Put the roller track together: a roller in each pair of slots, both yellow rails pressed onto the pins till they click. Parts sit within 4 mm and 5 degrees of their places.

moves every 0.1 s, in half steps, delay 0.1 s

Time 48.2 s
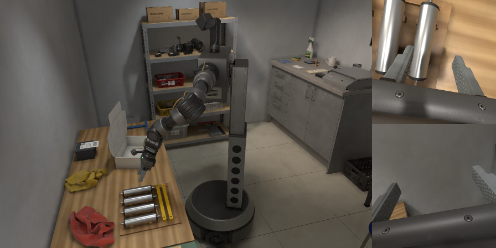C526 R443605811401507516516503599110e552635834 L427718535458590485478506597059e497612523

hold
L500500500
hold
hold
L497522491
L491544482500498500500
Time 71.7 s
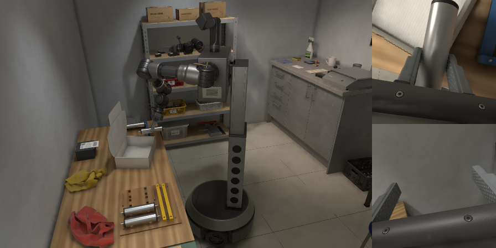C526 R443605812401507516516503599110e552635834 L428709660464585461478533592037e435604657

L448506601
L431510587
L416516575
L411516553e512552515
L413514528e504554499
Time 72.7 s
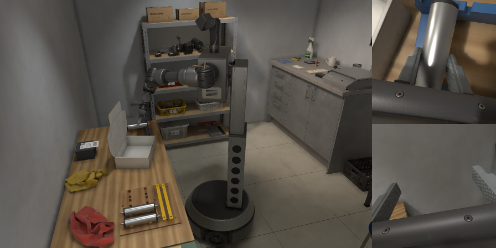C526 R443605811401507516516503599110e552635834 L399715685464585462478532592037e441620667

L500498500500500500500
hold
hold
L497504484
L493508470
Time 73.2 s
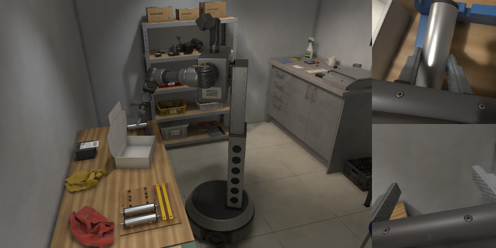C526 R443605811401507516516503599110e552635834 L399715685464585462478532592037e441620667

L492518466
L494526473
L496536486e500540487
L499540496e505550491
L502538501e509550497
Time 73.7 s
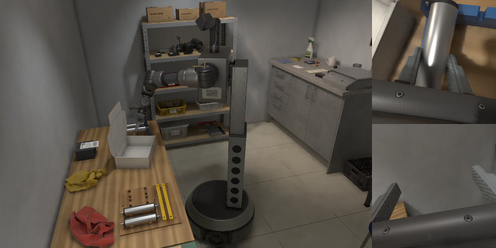C526 R443605811401507516516503599110e552635834 L397722679464585462478532592037e439627662

L502536501
L500532500
L500528500500500500517
L500516500
L500506500
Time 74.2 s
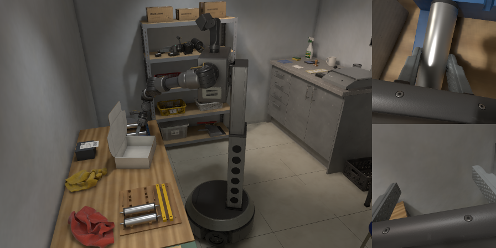C526 R443605811401507516516503599110e552635834 L397731679464585461478532592047e442634663

hold
L501502498
hold
hold
hold
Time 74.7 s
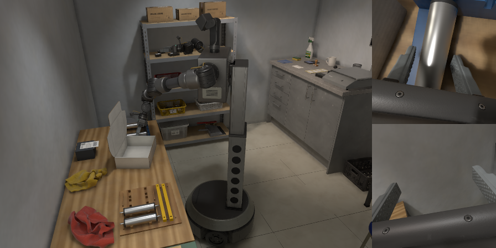C526 R443605811401507516516503599110e552635834 L397731679464585462478532592054e442635663

hold
L500480500
L501458498
L503434491
L508420477
L516418453e456418441
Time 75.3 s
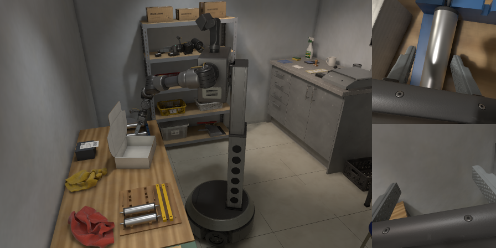C526 R443605812401507516516503599110e552635834 L398724678464585462478532592054e438628660

L527432427502500501504e458406431
L536452404e465406429
L540468391503498499506e472426419
L542484387503498497500e474452407
L540492387
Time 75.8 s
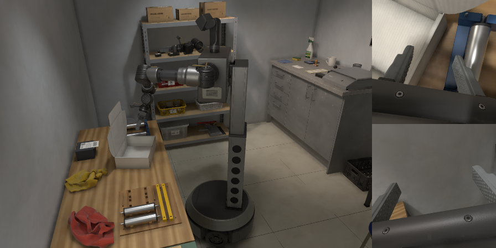C526 R443605812401507516516503599110e552635834 L405708657463585463478530593060e427605638

L535500387503500499500
L531500388504500499500
L530502386
L526500384504498499500
L523500386507498498500e508486382
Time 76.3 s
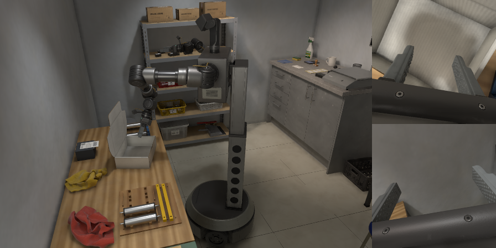C526 R443605811401507516516503599110e552635834 L413708629463587466478527594060e425603611

L520500389507498498500e517488373
L520500389507500498500e533510344
L520502389511500497500e553526315
L520504395516498497500e583536300
L519504399518498496500e610534309
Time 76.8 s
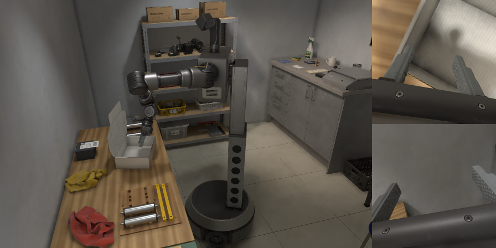C526 R443605812401507515516503599110e552635834 L419708601465590473478520595060e436605570

L518500394514498496500e624532329
L519500392509498499500e627524359
L521500387504498499500
L521504387503500499500
L518508388503500497500
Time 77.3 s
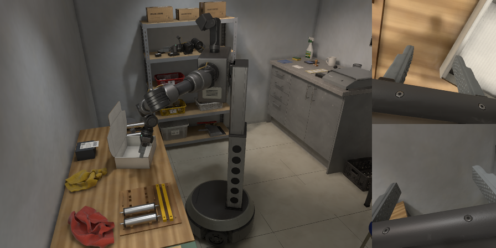C526 R443605811401507515516503599110e551635834 L424709574468593481476512596060e468610536

L518510388504500499500
L519512386503500499500
L519512386503500499500
L519514386
L518514388
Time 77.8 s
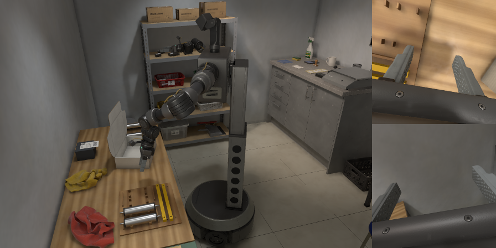C526 R443605811401507516516503599110e551635834 L428711545470594484476509597060e493612525

L518514388
L516514387
L518516388
L518516390
L517516398
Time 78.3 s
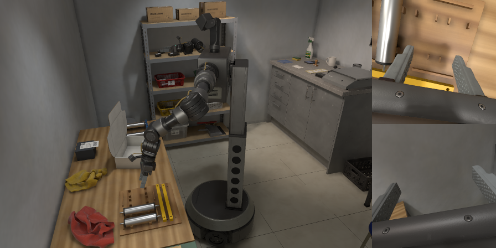C526 R443605811401507516516503599110e551635834 L433715517470594484476509597060e503611522

L514514414
L509512435
L507508454
L504504474
hold
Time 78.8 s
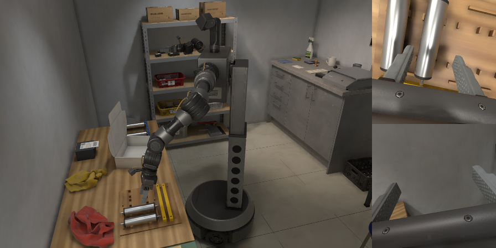C526 R443605811401507516516503599110e551635834 L436718499470594484476509597060e502612522

hold
hold
hold
L491522497
L484546492
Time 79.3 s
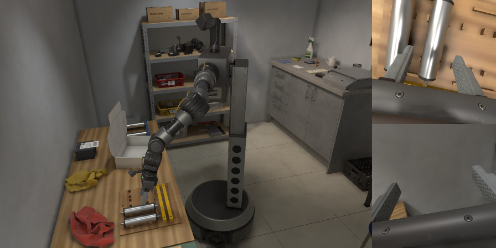C526 R443605811401507516516503599110e551635834 L436720498470594484476509597060e501612523

L478562491
L480560491
L484548492e458534518
L491532495e475528511
L499516497
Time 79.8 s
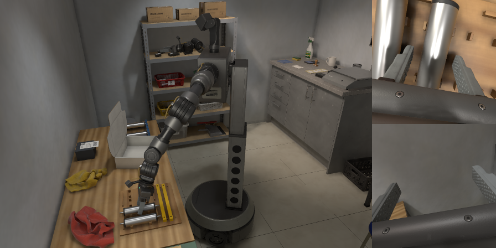C526 R443605811401507516516503599110e551635834 L431733496470594484476509597060e488619527

L498504499
hold
L498500499500500500460
L500500500500500500460
L500500500500500500460
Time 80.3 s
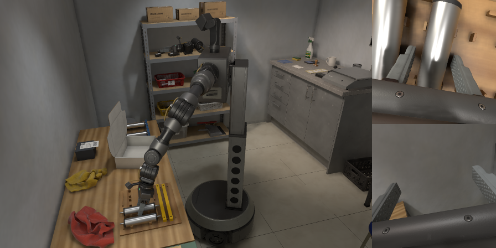C526 R443605811401507516516503599110e551635834 L431734496470594484476509597041e487620527

L500500500500500500460
hold
hold
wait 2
L500480500
L501458503
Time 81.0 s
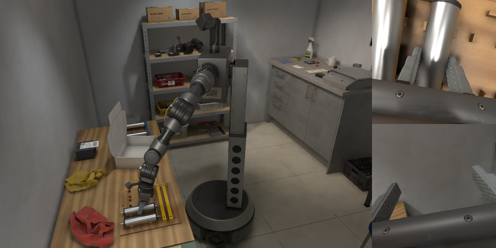C526 R443605811401507516516503599110e552635834 L431733496470594484476509597037e487619527

L499428510
L500410525
L499408554502500501500
L498422582
L495444604502500501500
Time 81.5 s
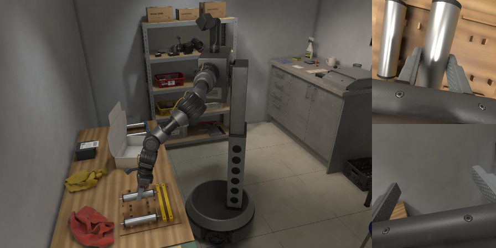C526 R443605811401507516516503599110e551635834 L431713506469594484476509597037e501611523

L494462614502500501500
L494480620504500501500
L496490621
L497496623506500502500
L499498624508500503500
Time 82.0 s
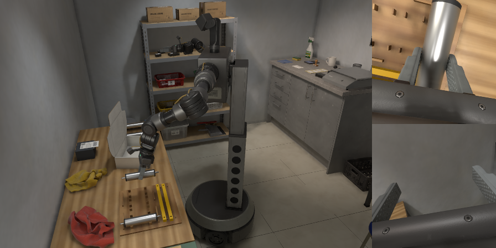C526 R443605811401507516516503599110e551635834 L429708535468594486476506597037e500610523

L499500624508502503500
L499498624508502503500
L497498623508500503500
L497500623506500502500e420512526
L497500623506500502500
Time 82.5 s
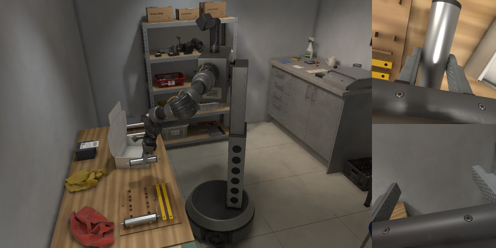C526 R443605811401507516516503599110e551635834 L429708566466594492476500597037e485614527

L495496623506500502500
L499500624510500501500
L498498626512502502500
L499498624512502502500e406514572
L498498621510500501500e400510585
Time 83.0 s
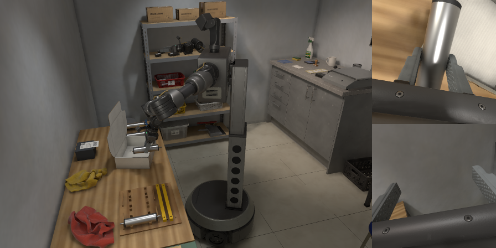C526 R443605811401507516516503599110e551635834 L428708595464593499477493597037e466617538

L498498621506500500500e396512604
L496498621504500499500e400510618
L496498621e402502630
L496498621504500499500e415486640
L496498621e426478646
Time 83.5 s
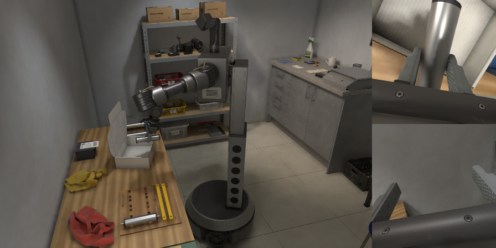C526 R443605811402507516516503599110e551635834 L427708628464593504477487596037e436619572

L493498622e438470654
L491498621502500501500e454478645
L489498621e470490633
L486500620e480500618
L480500618504502501500e492504605
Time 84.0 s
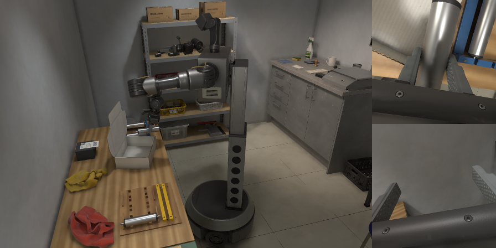C526 R443605812402507516516503599110e551635834 L424708656464593505477486596037e426615601

L470502614e499504597
L459502611
L446502606
L436504599
L425504593
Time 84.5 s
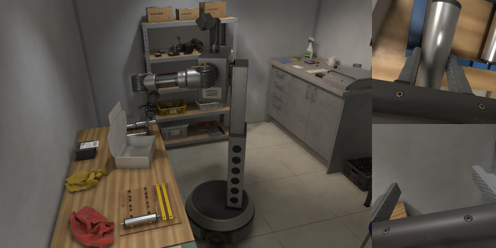C526 R443605812402507516516503599110e551635834 L414710685464593506477485596037e426616626

L418506582
L418506570
L424508557502500501500
L440508541
L456506525
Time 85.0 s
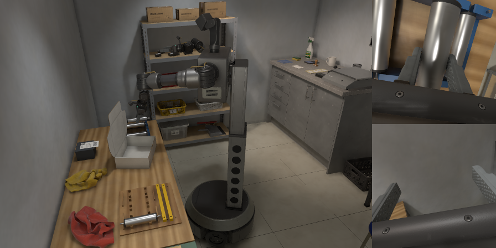C526 R443605812402507516516503599110e551635834 L395712703465593506477485596037e430620644

L473502510
hold
hold
hold
hold
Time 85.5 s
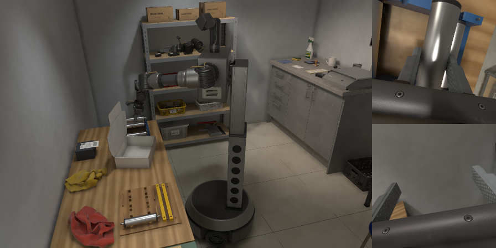C526 R443605811401507516516503599110e551635834 L391713706464593507477484596037e432621649

L501520498492500499500
L501544496484498497500
L503558499486500497500
L502558501492500499500
L502550501
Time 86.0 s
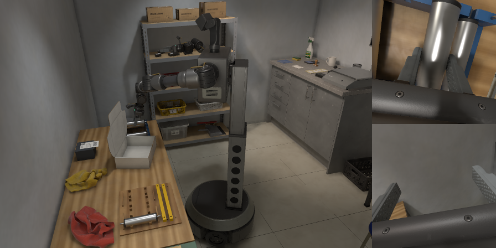C526 R443605812401507516516503599110e551635834 L391722706466594499477493597037e436626656

L503542499
L501532498
L501526498502500501510
L500516500500500500506
L500506500
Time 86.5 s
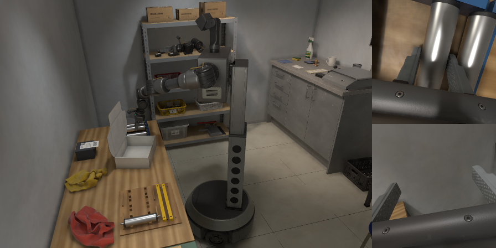C526 R443605812401507516516503599110e551635834 L391731705466594499476493597047e440635660

L502502501
hold
hold
hold
hold
L500480500
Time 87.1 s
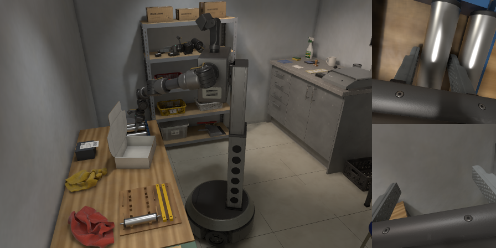C526 R443605811401507516516503599110e551635834 L391732705466594498477493597043e441635661

L501458498
L502432494
L513418485500500500505
L533414469
L556426451500500500511
